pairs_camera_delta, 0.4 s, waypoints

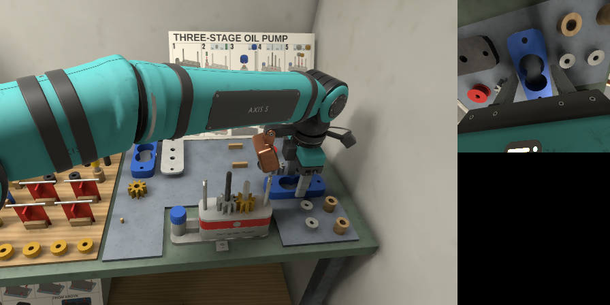R 159 67 699, -6 78 63, 13 63 -77, 63. Camera 512, 5 -78 -63

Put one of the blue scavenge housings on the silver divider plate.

position x=+0 y=+4 z=+3
